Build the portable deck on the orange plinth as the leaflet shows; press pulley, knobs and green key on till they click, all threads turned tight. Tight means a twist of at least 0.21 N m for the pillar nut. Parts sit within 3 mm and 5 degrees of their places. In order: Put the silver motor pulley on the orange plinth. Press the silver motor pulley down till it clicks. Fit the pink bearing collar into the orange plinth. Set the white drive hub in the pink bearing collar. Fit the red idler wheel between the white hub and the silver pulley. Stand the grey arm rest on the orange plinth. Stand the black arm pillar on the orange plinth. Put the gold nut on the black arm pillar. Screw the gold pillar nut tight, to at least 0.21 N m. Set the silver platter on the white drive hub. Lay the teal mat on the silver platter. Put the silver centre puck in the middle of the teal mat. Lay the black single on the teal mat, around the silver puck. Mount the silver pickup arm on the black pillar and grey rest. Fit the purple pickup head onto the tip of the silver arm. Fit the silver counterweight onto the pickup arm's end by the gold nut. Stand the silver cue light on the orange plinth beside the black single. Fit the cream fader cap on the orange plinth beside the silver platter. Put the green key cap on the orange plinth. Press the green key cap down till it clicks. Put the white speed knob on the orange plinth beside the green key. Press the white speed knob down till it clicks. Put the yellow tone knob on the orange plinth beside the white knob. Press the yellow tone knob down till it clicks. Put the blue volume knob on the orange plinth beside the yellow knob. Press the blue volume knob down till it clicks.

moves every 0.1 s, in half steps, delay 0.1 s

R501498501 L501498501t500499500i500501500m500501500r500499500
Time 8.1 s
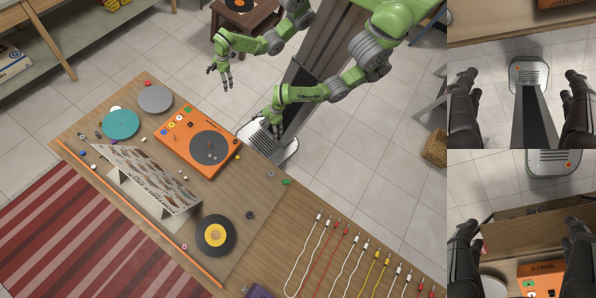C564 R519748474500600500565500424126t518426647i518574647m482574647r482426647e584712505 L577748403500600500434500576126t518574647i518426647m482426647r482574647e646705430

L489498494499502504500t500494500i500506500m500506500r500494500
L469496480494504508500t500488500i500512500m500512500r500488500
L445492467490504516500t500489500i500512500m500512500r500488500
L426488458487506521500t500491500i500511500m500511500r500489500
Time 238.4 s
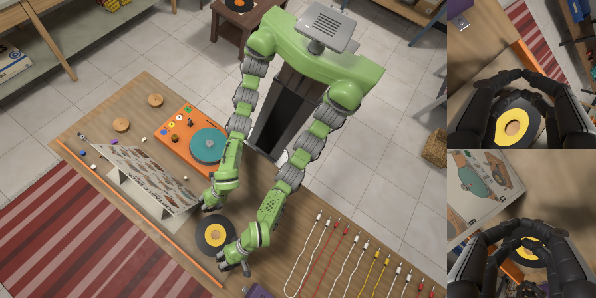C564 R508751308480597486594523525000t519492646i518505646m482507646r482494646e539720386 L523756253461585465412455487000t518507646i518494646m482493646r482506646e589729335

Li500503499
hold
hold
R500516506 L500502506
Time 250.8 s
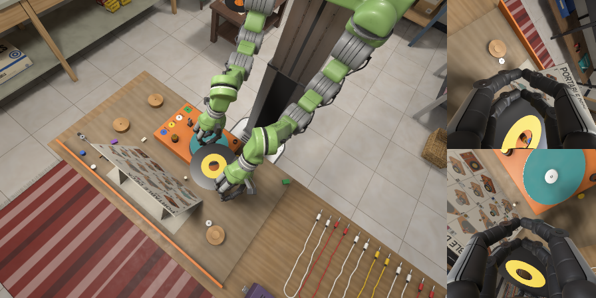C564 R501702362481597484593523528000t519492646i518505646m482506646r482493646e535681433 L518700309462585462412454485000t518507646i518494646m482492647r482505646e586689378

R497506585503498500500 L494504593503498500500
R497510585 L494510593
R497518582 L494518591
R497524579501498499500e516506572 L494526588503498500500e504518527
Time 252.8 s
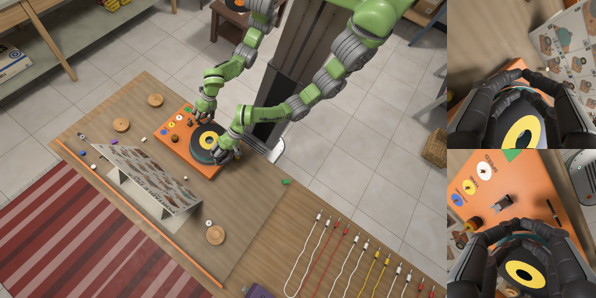C564 R498745407482597484592522532000t519492646i518505646m482506646r482493646e548711478 L516743356464585461413455480000t518507646i518494646m482492647r482505646e604718411

R506498497499500501500
R507504496496500510500 L501504504497500508500
R507512496492498517500i500497499 L504508504493500516500
R508516497489498520500 L507512504490500521500
R508514500489500520500 L506510506490500521500
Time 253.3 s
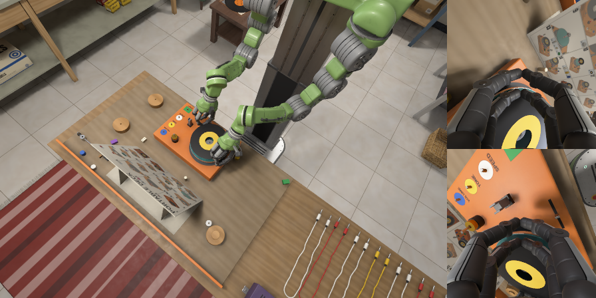C564 R498747407477596482591528532000t519492646i518505646m482506646r482493646e550712481 L516744355460582459415450482000t518507646i518494646m482492647r482505646e607720413

R507514499493500513500 L504514507494500514500
R504512499 L500512506
R501506496 L499508504
Rr500505498
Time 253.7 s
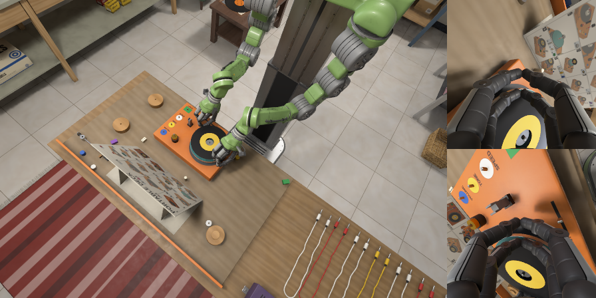C564 R498750407468592478587538531000t519492646i518505646m482506646r482493646e553715486 L517747356453576456420441485000t518507646i518494646m482492647r482505646e613722416

hold
hold
hold
L500496506
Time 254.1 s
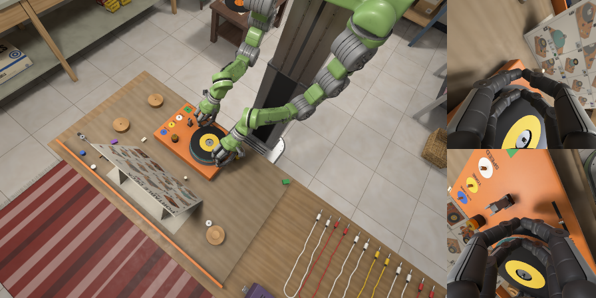C564 R498750407468592478588537531000t519492646i518505646m482506646r482493646e553715486 L517747356453576456420441485000t518507646i518494646m482492647r482505646e613722416

R501496499 L499496504
R500496500
L499498501
R501498501 L500498500
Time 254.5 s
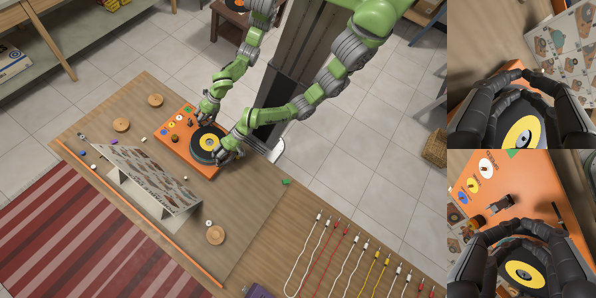C564 R498750407468592477587537531000t519492646i518505646m482506646r482493646e553715486 L517747356453576456420441485000t518507646i518494646m482492647r482505646e613722416

R503500503499500501500 L501500499
R501500504 L503500500
R501500504 L504500499m500506498
R501500504i500496498r500504498 L503500497
